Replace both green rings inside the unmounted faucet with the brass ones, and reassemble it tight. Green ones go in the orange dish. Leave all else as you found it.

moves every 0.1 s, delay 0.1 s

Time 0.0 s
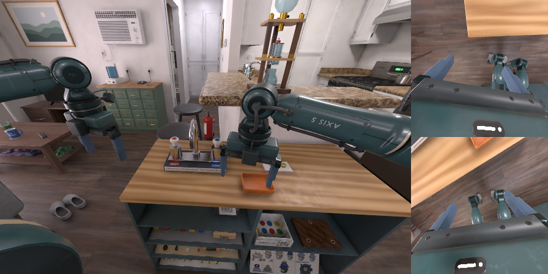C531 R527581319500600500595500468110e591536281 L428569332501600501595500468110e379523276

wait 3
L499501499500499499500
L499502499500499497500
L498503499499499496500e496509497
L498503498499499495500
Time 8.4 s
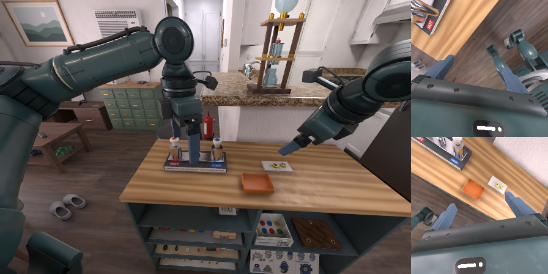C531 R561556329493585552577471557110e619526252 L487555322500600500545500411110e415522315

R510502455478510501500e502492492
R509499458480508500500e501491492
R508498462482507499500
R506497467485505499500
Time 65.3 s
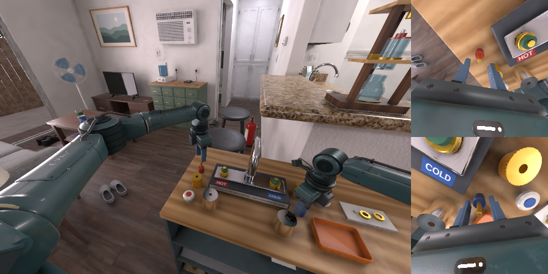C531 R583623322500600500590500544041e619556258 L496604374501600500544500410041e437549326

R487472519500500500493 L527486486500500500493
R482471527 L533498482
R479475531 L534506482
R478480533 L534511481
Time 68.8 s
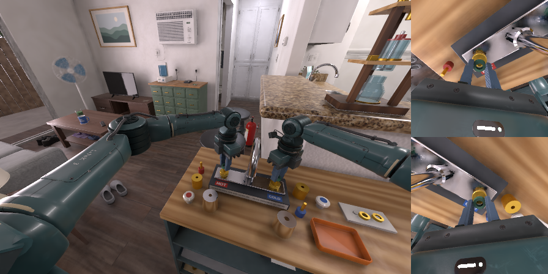C531 R568606345499600500590501544026e600549277 L521605361501600500544499410026e453548326

R533499462500500500500e539500466 L492490484
R533506460e537502462 L491496480500500500500
R532512460 L489501478
R532513461 L489503479
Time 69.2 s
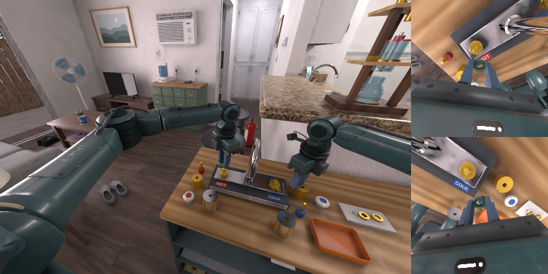C531 R579604331499600501590500545026e614547264 L518599355501600500544500410026e447545327

R532515461 L490505479
R532516461 L490506479
R532518461 L490507480
R530518464 L490507481
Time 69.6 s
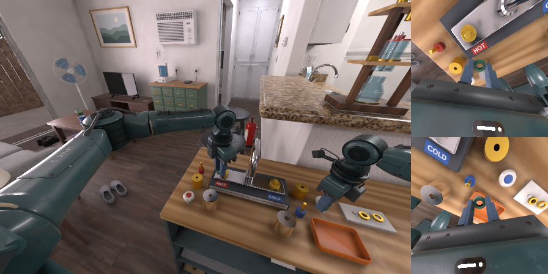C531 R593610314499600500590501545026e626550247 L513601346501600500544500410026e440546327

R524516470 L492506484
R517512479 L494505488
R509507489
R504503496 L499501498
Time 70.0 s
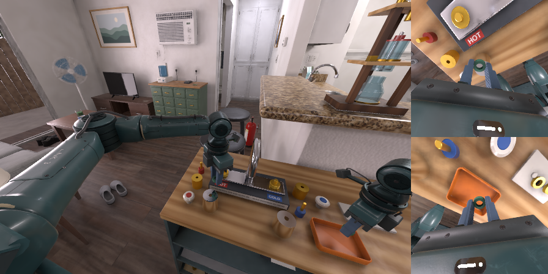C531 R603616302499600500589501545026e631552232 L510603339501600500544500410026e435547326

L500500500
hold
R499501500
R499507498e500499500
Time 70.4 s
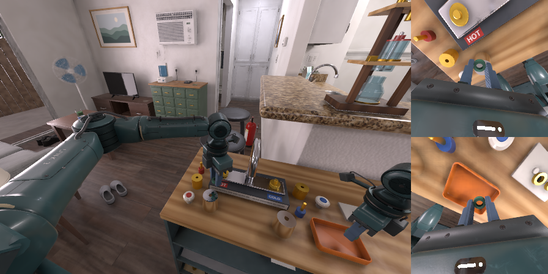C531 R604617300499600500590501545026e631552231 L509603338501600500544499410026e435547326

R498514497e500501500
R499521497e499504502
R499524499
R500518500
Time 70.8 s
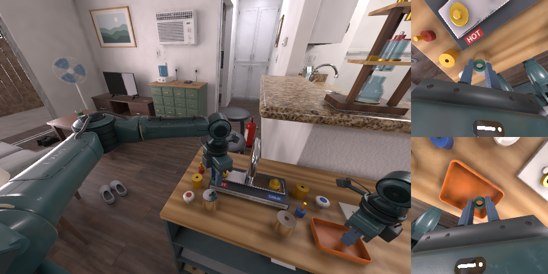C531 R603623299499600500589501545026e631553231 L510603338501600500544499410026e435548326

R500511500
R500504500
hold
R500500500
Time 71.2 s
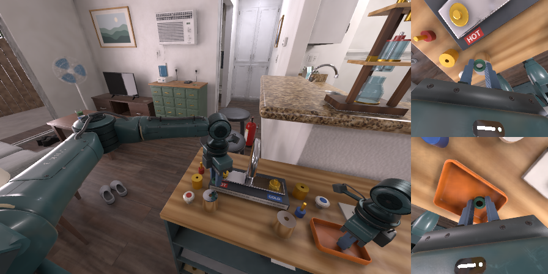C531 R603628299499600500589501545026e631555232 L510603338501600500544499410026e435547326

hold
R500500500500500499510
R500500500500500499508
R500500500500500500500
hold
R500498500
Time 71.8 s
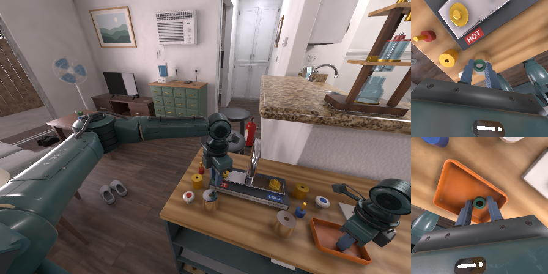C531 R603628299500600500589500545034e631555232 L510603338501600500544499410026e435547326

R500486500
R500473500
R499466500
R502467501500499500504 L499500498
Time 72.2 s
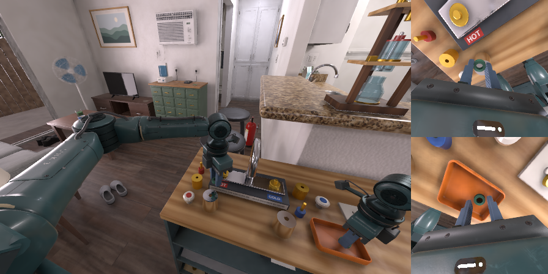C531 R603622299500600500590500545034e631553231 L510603338501600500544499410026e435547326

R516474507500498500500 L495500485500501500500
R532483514500497500500 L490500470500502500500
R542494518500496500500 L487500462500502500500e484498497
R544502520500495500500 L487500461500502500500e486497497
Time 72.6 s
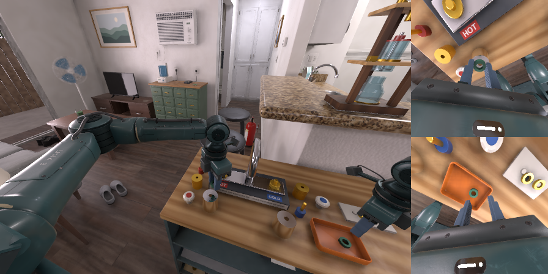C531 R610611302500600500588500547038e631550231 L507604332501600500543500410026e432548325

R545507520500495500500 L487500461500502500500e488498497
R545510520500495499500 L487500461500502500500e490499497
R545511521501495499500 L488500461500503500500
R543512520501495499500e492505522 L488500463499503500500
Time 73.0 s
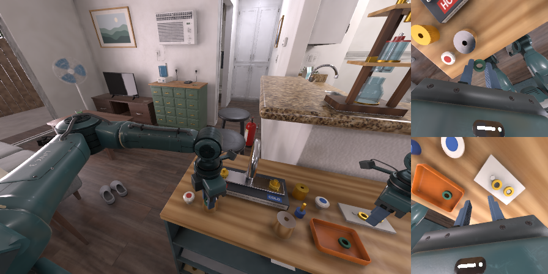C531 R628613310499600499585501553038e630551236 L502604316501600501540500408026e426547324

R536511517501495499500e492501523 L490499469499503500500
R527510512500495499500 L492500477
R515505507 L496500487500501501500
L499499496
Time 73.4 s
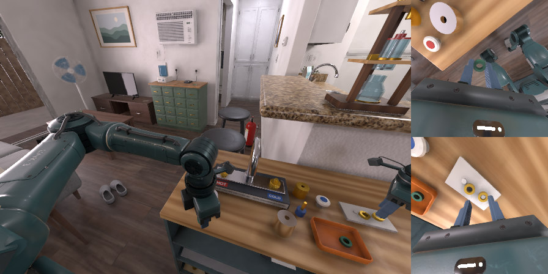C531 R643616317500600500581501559038e626551245 L497602303502600500537500407026e424546323

hold
R500501500
R500502500
R500507498
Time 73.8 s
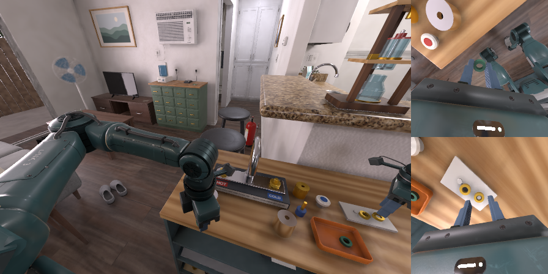C531 R645617317500600500580500560038e626551246 L497602302501600500536500407026e425546324

R500512497
R500516498
R500516500
R500513500
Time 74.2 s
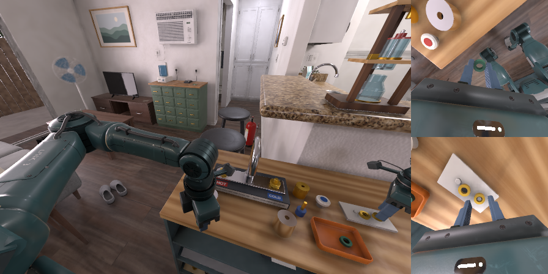C531 R645621317500600500580500559038e626553245 L497602302501600500536500407026e425546324

R500508500
R500504500
hold
hold
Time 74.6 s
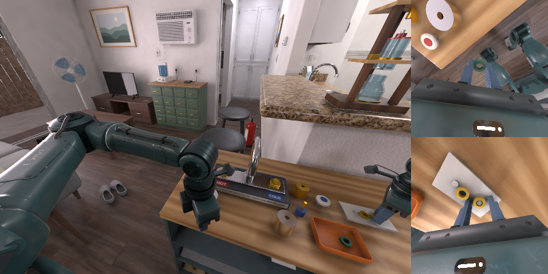C531 R645625317500600500580500559038e626555246 L497602302501600500536500407026e425546324

R500500500500500500462
hold
hold
hold
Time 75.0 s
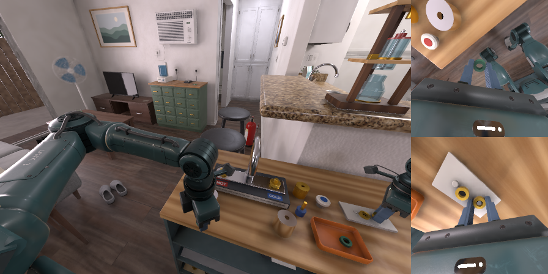C531 R645625317500600500580500560026e626555246 L497602302501600500536500407026e425546324

hold
hold
R500485500
R497470500
R483465502501502501500
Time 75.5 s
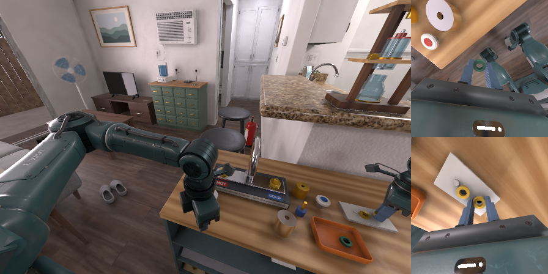C531 R645621317500600500580500559025e626554245 L497602302501600500536500407026e425546323

R466472504500503501500
R455479506500503500500e501489500
R451485506499503500500e499489504
R450488506499503500500
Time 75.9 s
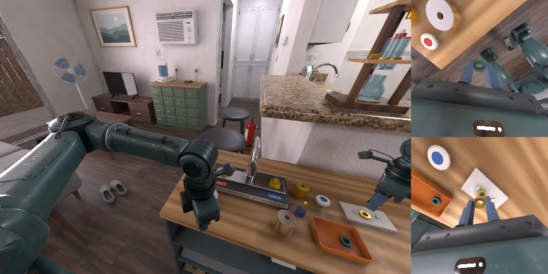C531 R630610319500600500583500556025e627549243 L497602302501600500536500407026e425546324

R449490506500503501500
R449492507500504501500
R449493507500504501500
R449493507500503500500
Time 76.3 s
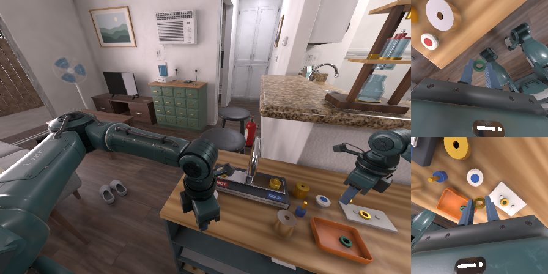C531 R609606322500600500586500552025e625547247 L497602302501600500536500407026e425546324

R449494506500503500500e488495521
R448495506499503500500e486496523
R450496507499503501500e485496522
R459498505500504501500
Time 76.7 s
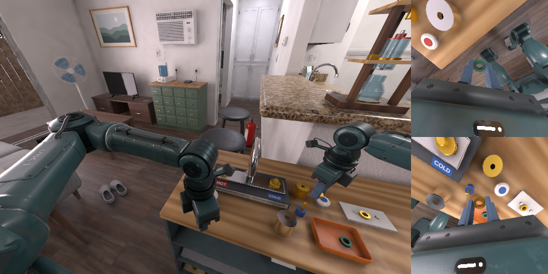C531 R588604324500600500588500548025e621546255 L497602302501600500536500407026e425546324

R471499504500504500500
R484499502
hold
hold
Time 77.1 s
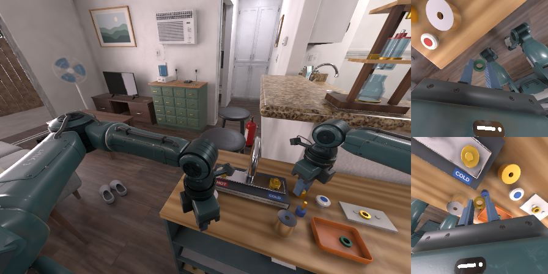C531 R577603326500600500590500544025e616545262 L497602302501600500536500407026e425546324

hold
B500499500
B500497500
B500494500
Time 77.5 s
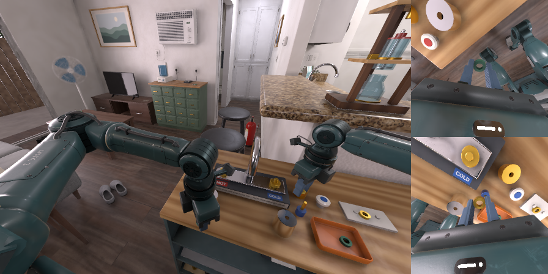C531 R577603326500600500590500544025e616545262 L497602302501600500536500407026e425546324

B500490500
B500486500
B500482500
B500479500
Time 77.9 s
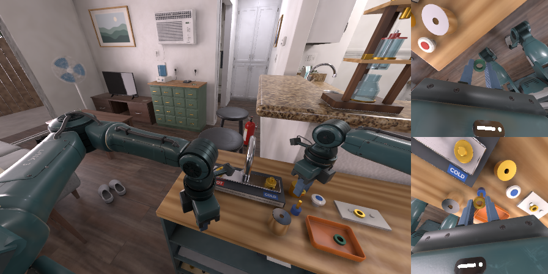C531 R577603326500600500590500544025e615545262 L497602302501600500536500407026e424546324

B500476500
B500474500
B500471500
B500468500
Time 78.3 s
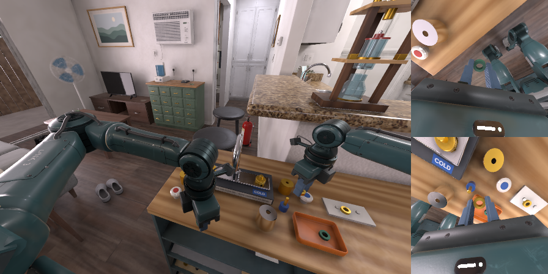C531 R577603326500600500590500544025e615545262 L497602302501600500536500407026e423546324

B500466500
B500464500
B501463500
B501461500
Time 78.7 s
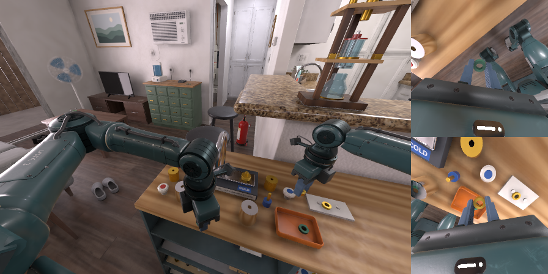C531 R577603326500600500590500544025e614545262 L497602302501600500536500407026e423546324

B500461500
B500460500
B500459500
B500459500
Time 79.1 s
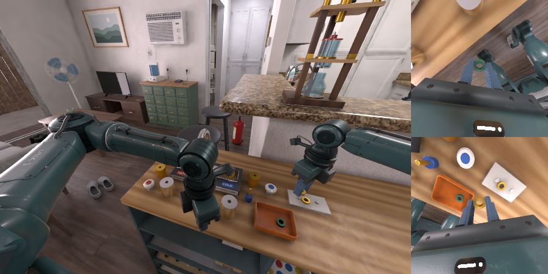C531 R577603326500600500590500544025e614545262 L497602302501600500536500407026e423546324

B500460500
B500461500
B500461500
B500462500
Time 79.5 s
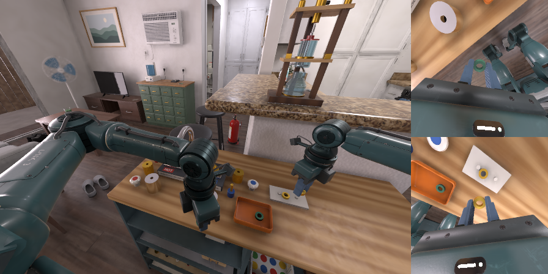C531 R577603326500600500590500544025e614545262 L497602302501600500536500407026e423546324

B501464500
B501466500
B500468500
B500470500
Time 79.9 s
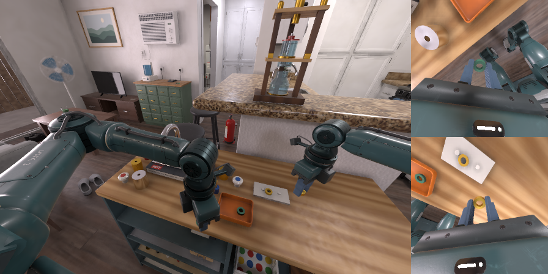C531 R577603326500600500590500544025e614545262 L497602302501600500536500407026e423546324

B500473500
B500476500
B500479500
B500482500
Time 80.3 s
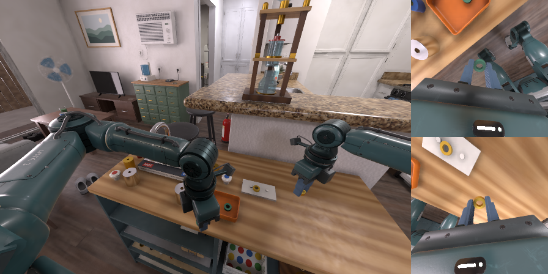C531 R577603326500600500590500544025e615545262 L497602302501600500536500407026e424546324

B500486500
B500489500
B500492500
hold
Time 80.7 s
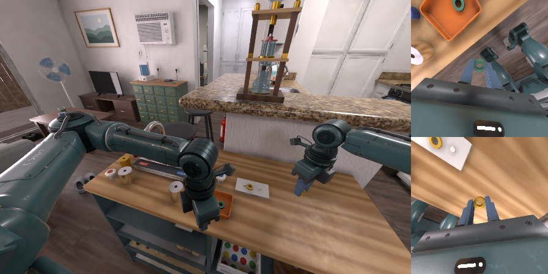C531 R577603326500600500590500544025e616545262 L497602302501600500536500407026e424546324

hold
hold
R497500510 L503503518
R494500520 L507506535
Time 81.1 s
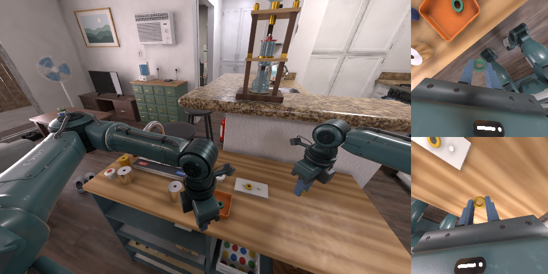C531 R577603326500600500590500544025e616545262 L497602302501600500536500407026e425546324

R491500526 L508511543
R492500526 L508514541500500499500
R493500525 L508518540
R493500525 L508519538
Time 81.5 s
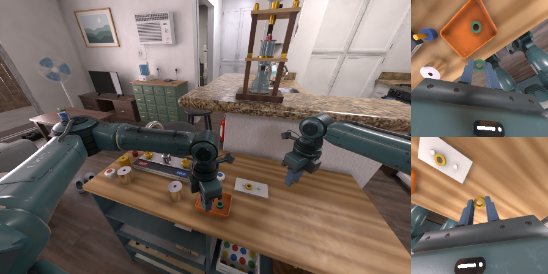C531 R574603335500600499590501544025e609546269 L500606317501600500536499407026e425548324

R493500522 L506518533
R495500516 L505513524e508502502
R497500509 L503508513
L501502505
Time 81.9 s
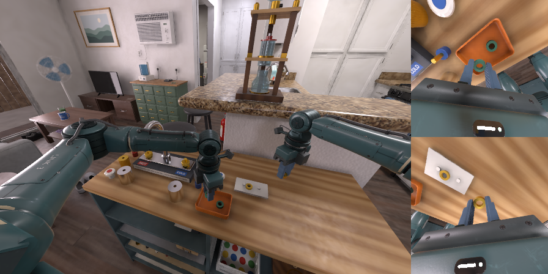C531 R572603344500600499590500544025e602546275 L503613332501600500536500407026e428551324

L500499500500500500500
hold
hold
L500500500
L500503500e501497500
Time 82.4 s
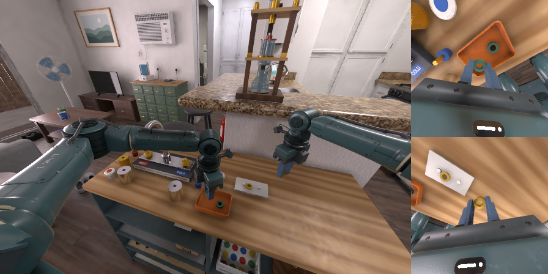C531 R572603345500600500590500544025e601546276 L503613332501600500536500407026e428551324

L500508501
L501512501
L500515500
L500514500
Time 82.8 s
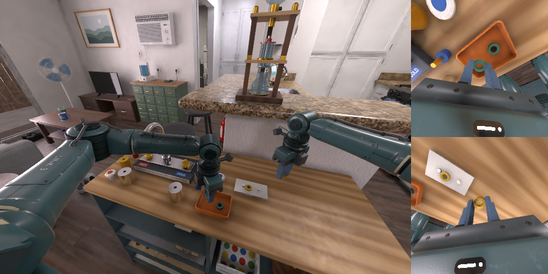C531 R572605345500600500590500544025e601547276 L504618332501600500536500407026e429553325

L500516500
L500515500
L500511500
L500506500
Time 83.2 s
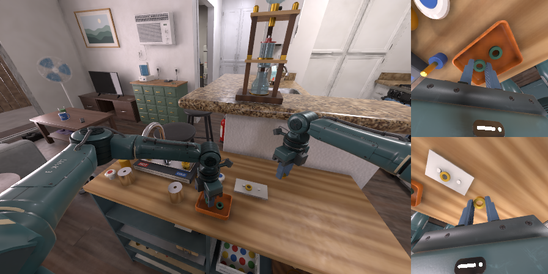C531 R572605345500600500590500544025e601547276 L504624332502600500536499407026e429556324

hold
L500500500
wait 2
L500500500500500500510
L500500500500500500508
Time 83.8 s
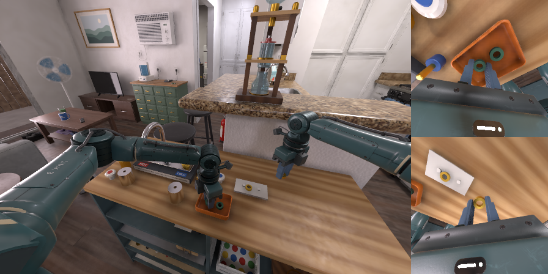C531 R572605345500600500590500544025e601547276 L504626332502600500536500407026e429557324

hold
hold
L500493500
R499500500 L500479500
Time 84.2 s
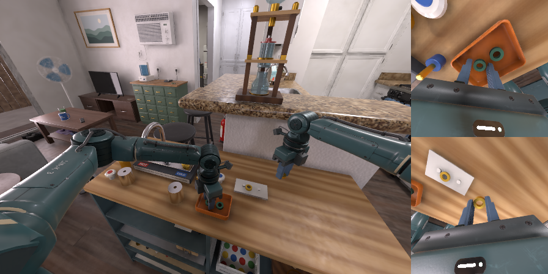C531 R572605345500600500590500544025e601547276 L504626332501600500536500407034e429557324

L501469500
R499500500 L501466500
R505500496 L509471504500505500504
R516500488 L523478509500513500500
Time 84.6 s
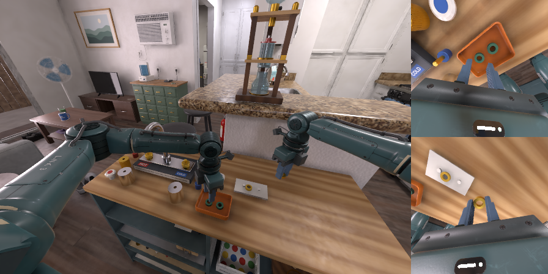C531 R571605345500600500590500544025e601547276 L504613333502600500536500407034e429552324

R525500481 L537489513500519501500e539491507
R528500478 L543498515500522501500
R527500478 L544505516500522500500
R526499479 L543508516500522499500
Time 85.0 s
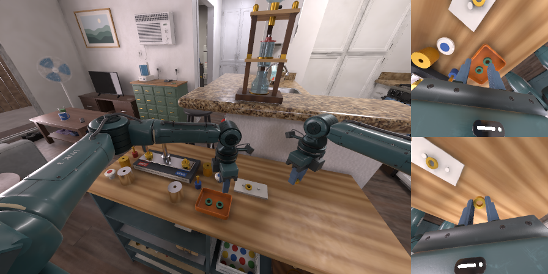C531 R581604337500600500590500544025e609547269 L519609338501600500509500400038e442549327

R526500479e520498477 L544511516500522499500
R527500479e519496476 L544513515500522500500
R524500481 L539513514501521500500
R520500484 L531512511501522499500
